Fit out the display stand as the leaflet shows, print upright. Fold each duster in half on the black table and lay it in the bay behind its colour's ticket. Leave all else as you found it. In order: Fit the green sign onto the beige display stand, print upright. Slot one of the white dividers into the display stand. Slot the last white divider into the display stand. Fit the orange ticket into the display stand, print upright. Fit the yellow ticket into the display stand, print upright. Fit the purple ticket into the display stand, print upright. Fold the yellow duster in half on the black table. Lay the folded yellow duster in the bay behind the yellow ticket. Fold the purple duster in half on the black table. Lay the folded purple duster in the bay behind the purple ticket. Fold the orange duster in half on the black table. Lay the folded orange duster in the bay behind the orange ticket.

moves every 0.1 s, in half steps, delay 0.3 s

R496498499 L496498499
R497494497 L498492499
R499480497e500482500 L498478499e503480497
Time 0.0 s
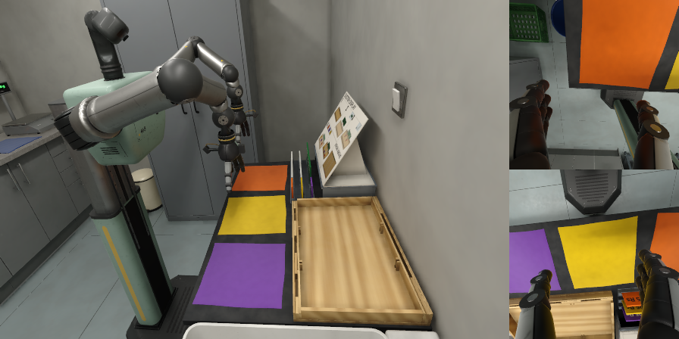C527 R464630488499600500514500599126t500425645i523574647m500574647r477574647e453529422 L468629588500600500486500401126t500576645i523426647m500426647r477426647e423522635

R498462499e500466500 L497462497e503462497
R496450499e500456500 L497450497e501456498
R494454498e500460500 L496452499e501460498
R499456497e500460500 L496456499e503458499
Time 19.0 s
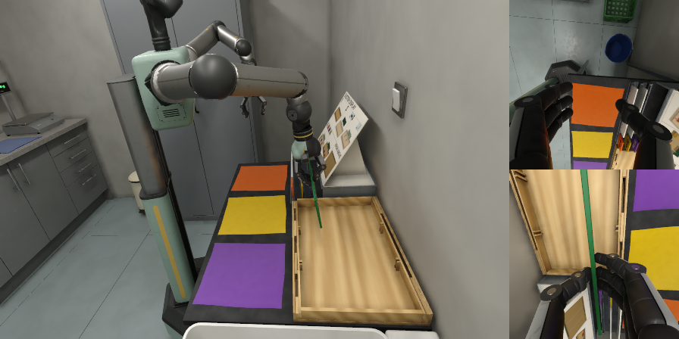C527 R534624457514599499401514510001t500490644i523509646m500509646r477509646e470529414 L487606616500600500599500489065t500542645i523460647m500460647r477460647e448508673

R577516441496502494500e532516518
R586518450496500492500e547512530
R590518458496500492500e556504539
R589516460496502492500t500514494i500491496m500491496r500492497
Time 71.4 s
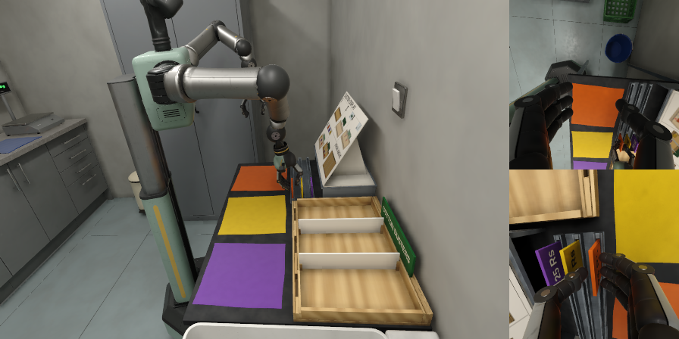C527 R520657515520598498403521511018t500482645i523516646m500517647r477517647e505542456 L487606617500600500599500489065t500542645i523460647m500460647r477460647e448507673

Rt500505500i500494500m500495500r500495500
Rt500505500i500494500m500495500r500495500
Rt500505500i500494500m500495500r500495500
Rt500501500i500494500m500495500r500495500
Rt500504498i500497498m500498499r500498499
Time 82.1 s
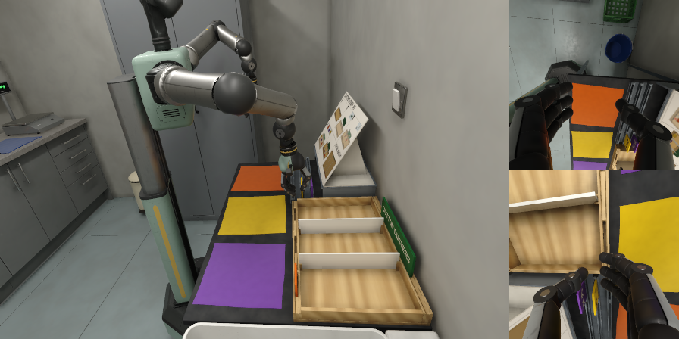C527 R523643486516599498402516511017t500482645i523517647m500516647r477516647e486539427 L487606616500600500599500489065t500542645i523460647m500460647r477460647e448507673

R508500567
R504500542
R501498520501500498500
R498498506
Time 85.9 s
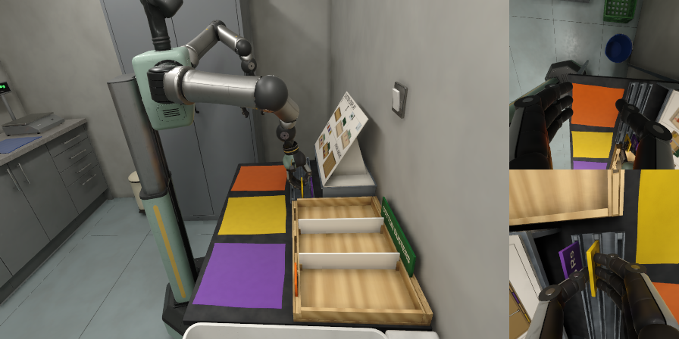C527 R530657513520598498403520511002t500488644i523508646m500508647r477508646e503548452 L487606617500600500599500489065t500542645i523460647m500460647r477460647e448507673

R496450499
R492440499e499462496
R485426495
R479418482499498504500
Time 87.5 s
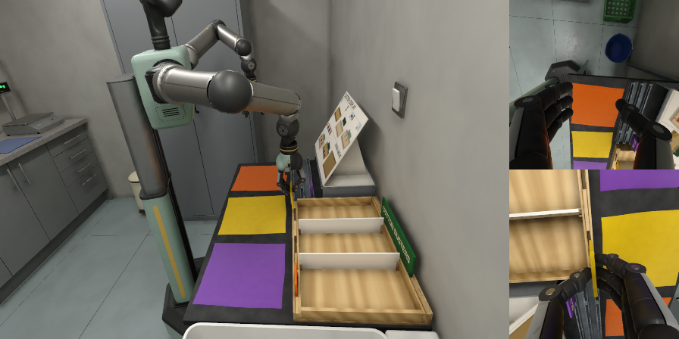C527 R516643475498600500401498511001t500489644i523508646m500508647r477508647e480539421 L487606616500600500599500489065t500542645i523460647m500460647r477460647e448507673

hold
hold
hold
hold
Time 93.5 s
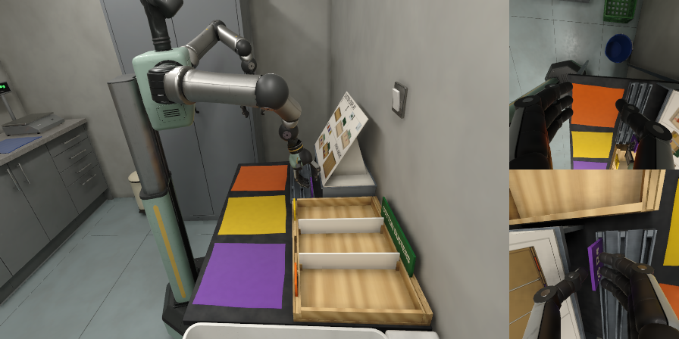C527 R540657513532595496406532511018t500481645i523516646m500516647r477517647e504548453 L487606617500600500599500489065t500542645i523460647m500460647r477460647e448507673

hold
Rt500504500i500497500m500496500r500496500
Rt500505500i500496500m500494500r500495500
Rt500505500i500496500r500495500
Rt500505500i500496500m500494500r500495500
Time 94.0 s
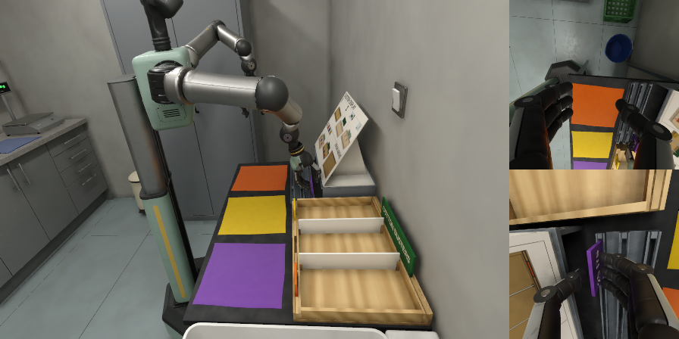C527 R540658513532595496406533511016t500482645i523515646m500516647r477516647e504549453 L487606617500600500599500489065t500542645i523460647m500460647r477460647e448507673

Rt500505500i500496500m500494500r500495500
Rt500503500i500496500m500499499r500495500
Rt500500499i500495500r500499499
Rt500503499i500499500m500497499r500498499
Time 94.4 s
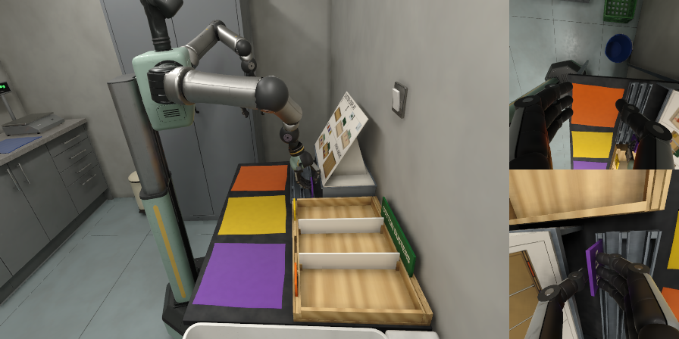C527 R540658513532595496406533511006t500487645i523511646m500510648r477510647e504549453 L487606617500600500599500489065t500542645i523460647m500460647r477460647e448507673

Rt500509496i500498498m500494498r500496498
Rt500515493i500495497m500491497r500493497
Rt500518491i500493496m500490496r500491496
Rt500517492i500492497
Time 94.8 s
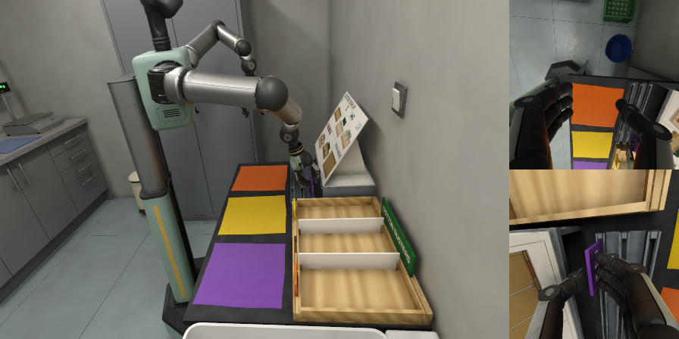C527 R540658513532595496406532511005t500487645i523509647m500509647r477510647e504549453 L487606617500600500599500489065t500542645i523460647m500460647r477460647e448507673

Rt500516493m500489496
R500498500r500491497
R500488500
R498470499
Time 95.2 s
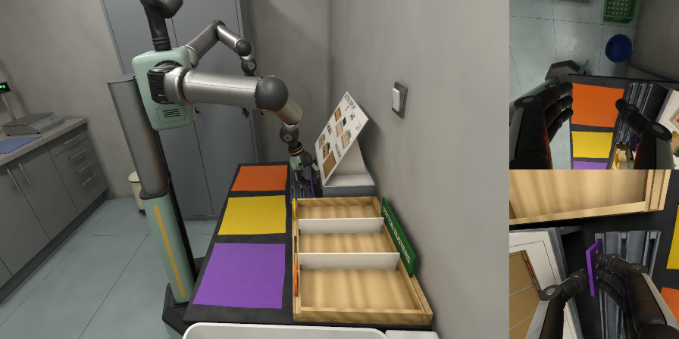C527 R540658513532595496406532511003t500489645i523509646m500509647r477509646e504549453 L487606617500600500599500489065t500542645i523460647m500460647r477460647e448507673

R496452499
R494440500
R486428493
R477416481501500503500e488452470
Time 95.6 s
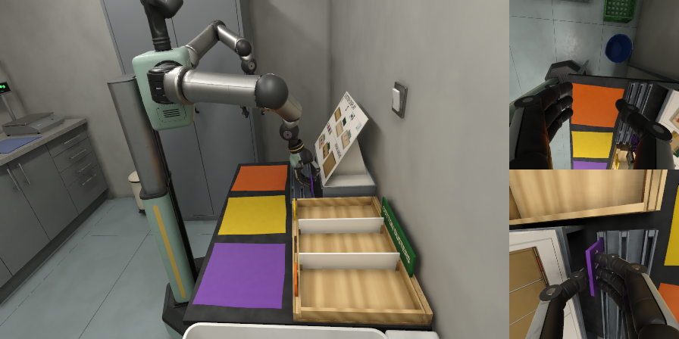C527 R540652513532595496406533511001t500490644i523509646m500509647r477509647e503546452 L487606617500600500599500489065t500542645i523460647m500460647r477460647e448507673

R471430456500500506500e476456455
R467464422500500511500e461478432
R463488402501500515500
R464496393501500515500t500513494m500488495
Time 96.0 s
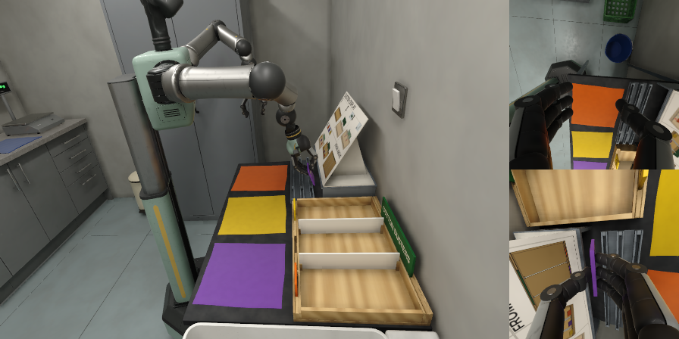C527 R536636508531595497405531511001t500490644i523509646m500509647r477509647e500536445 L487606617500600500599500489065t500542645i523460647m500460647r477460647e448507673

R464500395502500513500
R464498400502500513500
R465498398501500515500
R465500398501500515500
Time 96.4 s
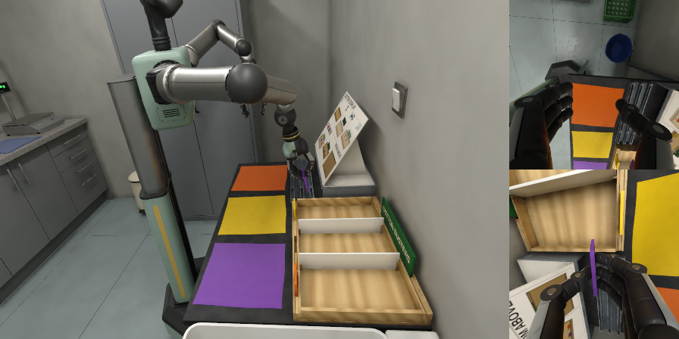C527 R529635489522598497403522511001t500490644i523509646m500509647r477509647e489536430 L487606616500600500599500489065t500542645i523460647m500460647r477460647e448507673

R464500400502500513500
R465498398500500513500
R466498400500500513500
R466500400502500513500
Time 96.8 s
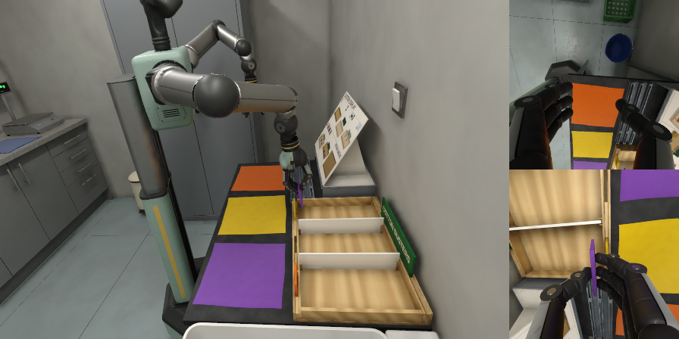C527 R520635464510600499401510511001t500490644i523509646m500509647r477509647e468538413 L487606616500600500599500489065t500542645i523460647m500460647r477460647e448507673

R470514406500500513500
R476536419500500511500
R487550442500500506500
R495548466
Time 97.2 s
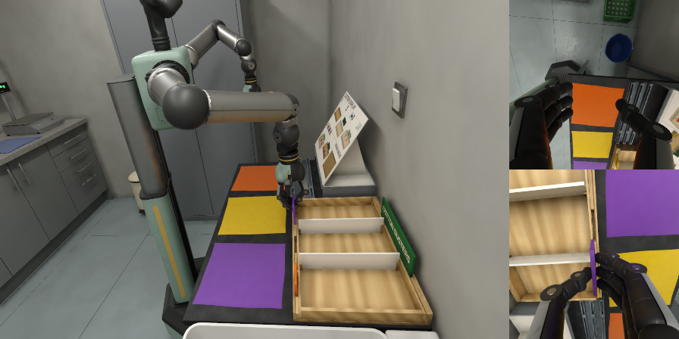C527 R513636442500600500401500511001t500490644i523509646m500509647r477509647e454540406 L487606616500600500599500489065t500542645i523460647m500460647r477460647e448507673

R499536485m500487494
R499520496
R497508501
R497500501
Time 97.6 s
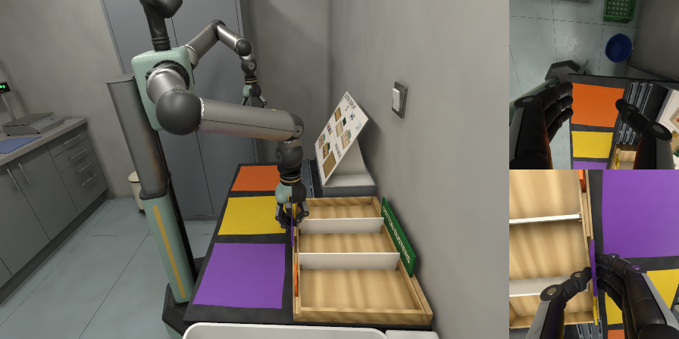C527 R512646433497600500401497511001t500490644i523509646m500509647r477509647e454542406 L487606616500600500599500489065t500542645i523460647m500460647r477460647e448507673

hold
hold
hold
hold
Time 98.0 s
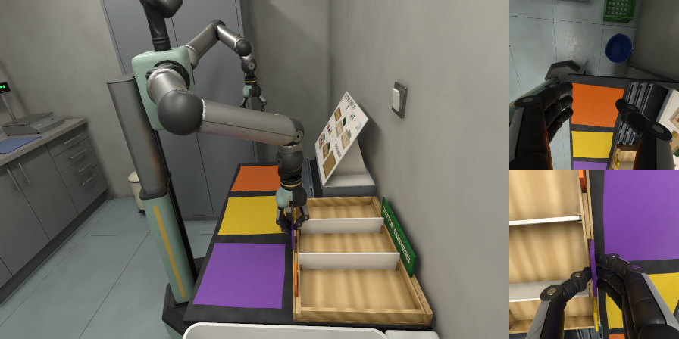C527 R512648433497600500401497511001t500490644i523509646m500509647r477509647e454542406 L487606616500600500599500489065t500542645i523460647m500460647r477460647e448507673

Rt500512494i500492496
hold
hold
hold
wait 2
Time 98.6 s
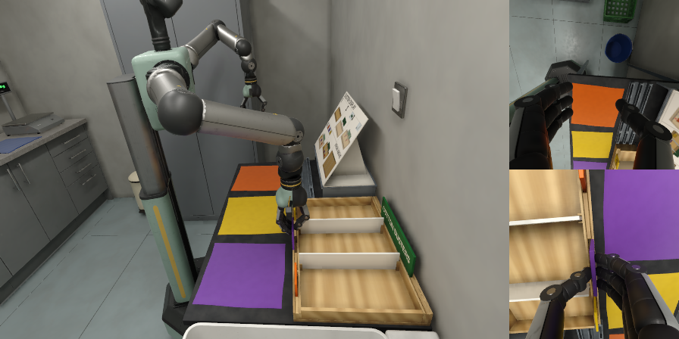C527 R512648433497600500401497511001t500490644i523509646m500508647r477508647e454542406 L487606616500600500599500489065t500542645i523460647m500460647r477460647e448507673

R497498503
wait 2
Rt500512495m500486493
hold
R503500503501500498500
R506502506499498496500
R504504506
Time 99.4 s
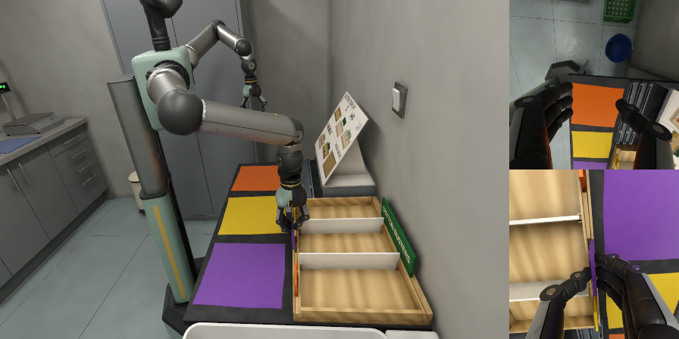C527 R512648433497600500401497511001t500490644i523509646m500508647r477508647e454542406 L487606616500600500599500489065t500542645i523460647m500460647r477460647e448507673

R501506503
R497506501
R497508501
R497514501e511496504
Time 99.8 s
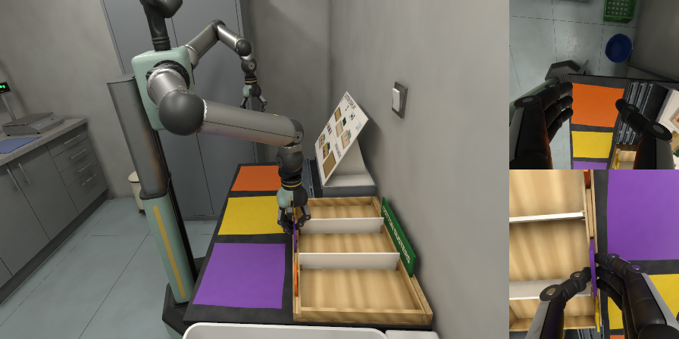C527 R513649434499600500401499510001t500490644i523509646m500508647r477508647e455542406 L487606616500600500599500489065t500542645i523460647m500460647r477460647e448507673

R497518501 Le502504501
R499518502
R497518501e514498503
R497516501e512498507
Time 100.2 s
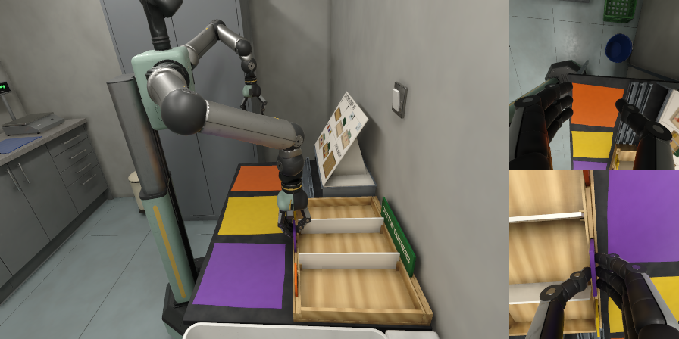C527 R513652434499600500401499510001t500490644i523509646m500508647r477508647e455542407 L487606616500600500599500489065t500542645i523460647m500460647r477460647e448507673

R498514499e511502504
R496510501
R499500502
hold
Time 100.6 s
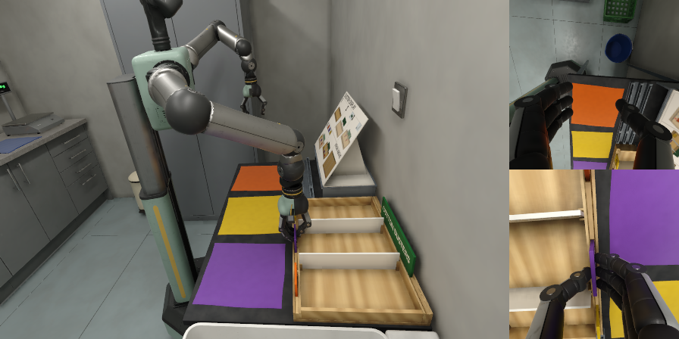C527 R513657434499600500401499510001t500490644i523509646m500508647r477508647e458543408 L487606616500600500599500489065t500542645i523460647m500460647r477460647e448507673

hold
Rt500506498i500496499m500493497r500496498 L505504498501500498500t500496500i500503500m500503500r500503500
Rt500499500i500499500m500499500r500499500 L510508495499498497500t500495500i500505500m500505500r500505500
Ri500501500m500501500r500501500 L514510492499498496500t500495500i500505500m500505500r500505500
R497498501 L514510492499498496500t500495500i500505500m500505500r500505500
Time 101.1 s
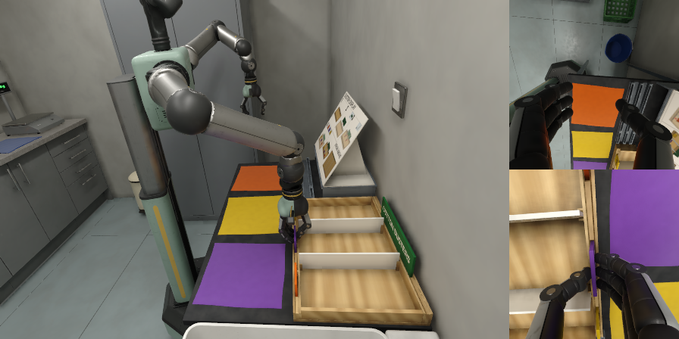C527 R513657434499600500401499510001t500490644i523509646m500508647r477508647e458543408 L487606616500600500599500489065t500542645i523460647m500460647r477460647e449507673

Rt500500499i500501500m500501500r500501500 L516512491499496496500t500495500i500504500m500504500r500504500
Rt500499500i500502500m500501500r500502500 L519516490498496493500t500493499i500504499m500504499r500504499
Rt500495500i500505500m500505500r500506500 L521518489498496493500t500499500i500501500m500501500r500501500
R497494501t500490500i500509500m500510499r500509499 L526520486496496492500t500497500i500502500m500502500r500502500
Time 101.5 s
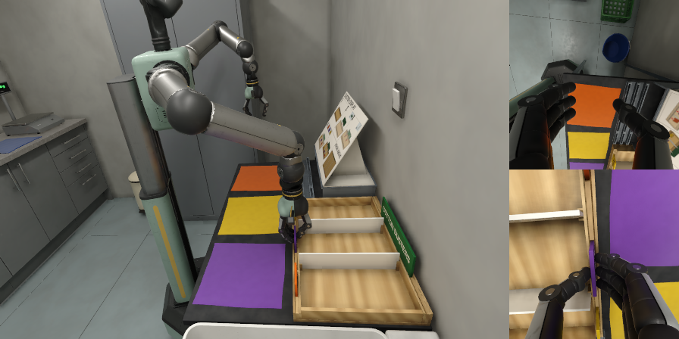C527 R513657434499600500401499510004t500488645i523510646m500510647r477509647e458543408 L491609614503600500600497491054t500537645i523465647m500465647r477465647e452509671

R497480501t500488500i500511500m500512499r500511499 L529522485497496490500t500501500i500500501m500500501r500500501
R497462501t500488500i500512500m500512500r500512500 L529522485497494490500
R497442503t500488500i500513500m500512500r500512500 L526522486499494491500t500501500
R500428511t500489500i500511500m500511500r500511500 L529522485499496491500
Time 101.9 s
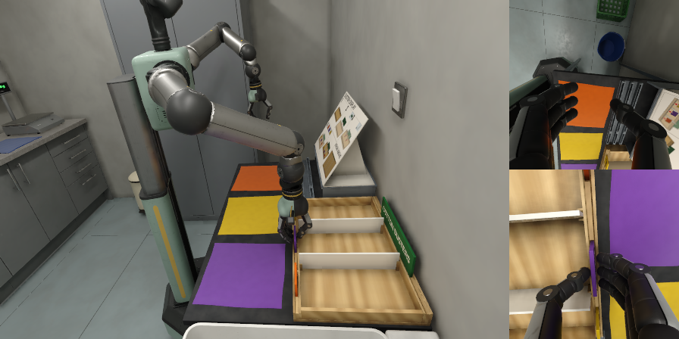C527 R513656434499600500401499510016t500482645i523516646m500516646r477516646e457543407 L496613611508600498600492494047t500533645i523468646m500468646r477468646e456511669

R508442541499498496500t500493500r500507500 L529522485497496490500
R518464575498496493500m500504500 L531524486497494490500i500500499m500500499r500500499
R523482596497494490500 L531524486497494490500
R525494601496492488500e566490530 L531524486496496492500
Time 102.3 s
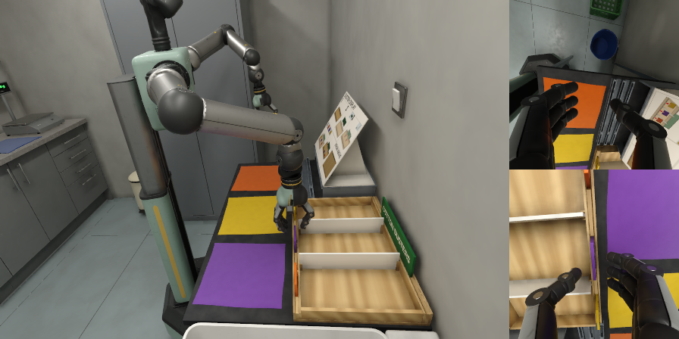C527 R514644435500600500401500510043t500469645i523530646m500530646r477529646e454541406 L503618607514599498599486498049t500534645i523468647m500468647r477468647e461515667

R524500603498492489500e571488539 L531522484497496490500
R523500600498494489500 L527522484499494491500
R522500597498494489500 L527522484499494491500
R523498602498494489500 L530522483497496490500
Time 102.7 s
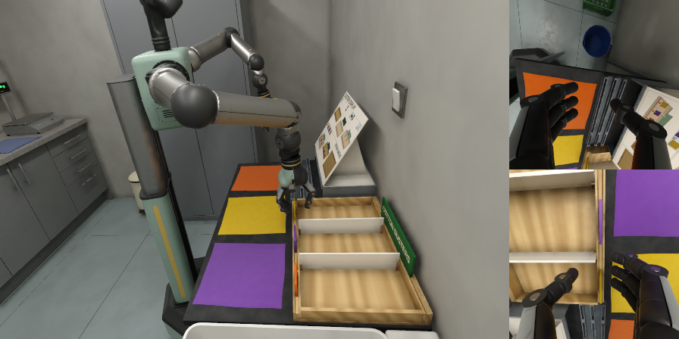C527 R519641456508600498400508505048t500467645i523532646m500532646r477531646e467539412 L511624604520598496598480502048t500534645i523468646m500468646r477468646e466518663

R523500600498494489500 L529522485497496490500e519516483
R524498603498492489500e576496572 L529522485497494490500e519514482
R525500601498492489500e574498578 L529524485497494490500
R526500599498494489500e570502583 L529524485499496491500
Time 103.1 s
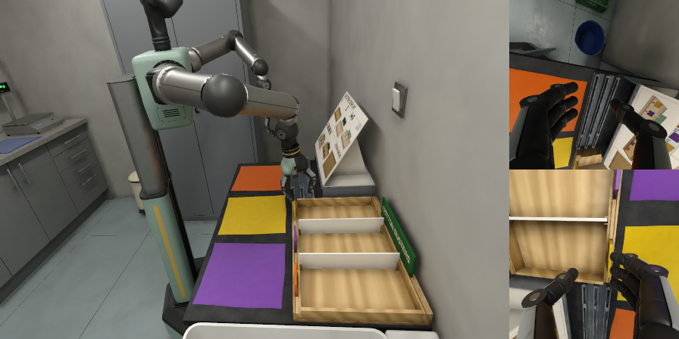C527 R524641474515599496401515501048t500467645i523532646m500532646r477531646e479538420 L517628600526597496597475506048t500534645i523468646m500468646r477468646e469522661

R522500597498494489500e564502587 L527522484498496493500
R523498600498492489500 L527520484496496492500
R522500597498492489500 L526518486497496490500
R523500600498494489500 L524518485499496491500
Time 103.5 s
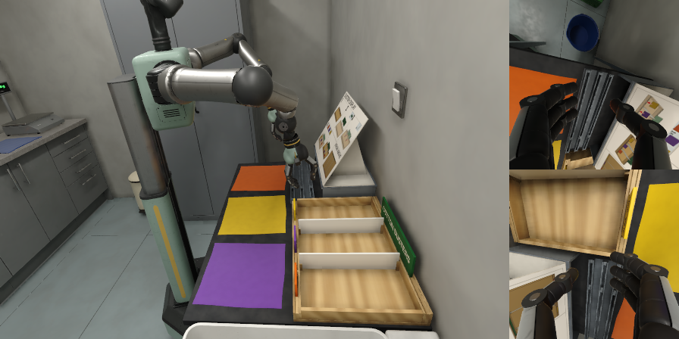C527 R532642499525597495403524495048t500467645i523532646m500532646r477531646e498538441 L525634596532595496594468510048t500534645i523468646m500468646r477468646e475526655

R523500600498494489500 L523518485498496493500
R525498596498494489500 L519516488498496493500
R522500593498494489500 L514510490
R520498584498494489500 L511508493499498496500
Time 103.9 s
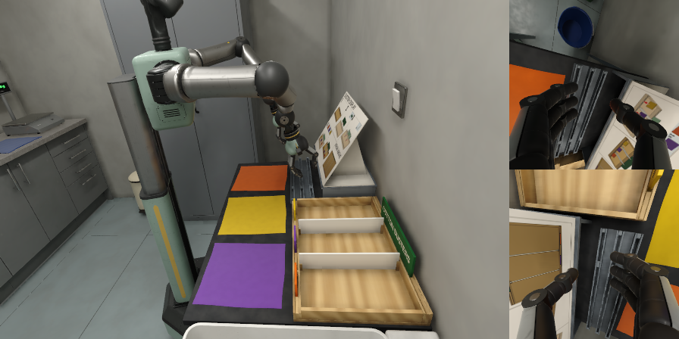C527 R537642520533594495406532489048t500467645i523532646m500532646r477531646e507540462 L531639593538593496592463514048t500534645i523468646m500468646r477468646e478531652

R515498565499494491500e510500567 L511506493499498496500
R508498541499496496500e505498544 L509506493499498497500
R504498518
R501498504501500498500 L499500496
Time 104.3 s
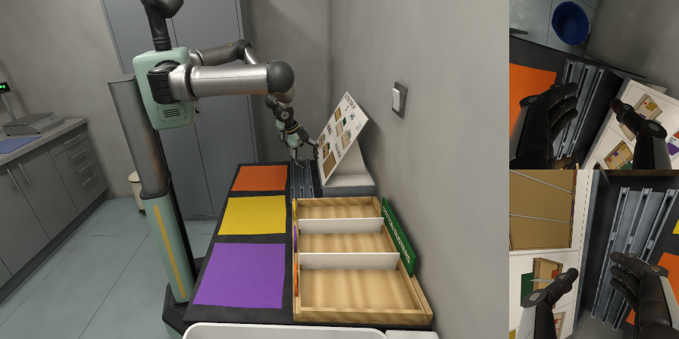C527 R543642540540591495409539484048t500467645i523532646m500532646r477531646e511541480 L535642591541591496590460516048t500534645i523468646m500468646r477468646e479533650

hold
hold
hold
hold
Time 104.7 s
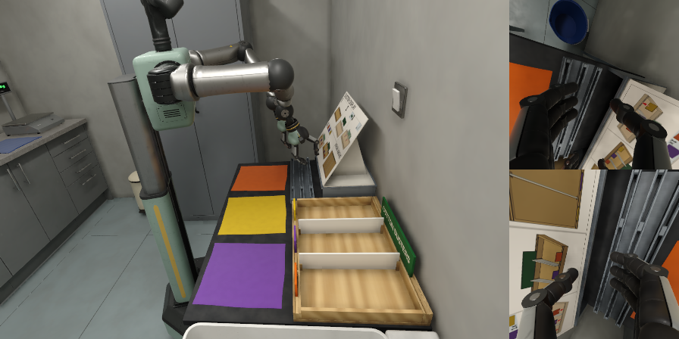C527 R544642544542591495410540483048t500467645i523532646m500532646r477531646e511541483 L536643591542591495590460517048t500534645i523468646m500468646r477468646e480534650

R497498497 L497498501
R498500495 L497498501
L497498501
hold
hold
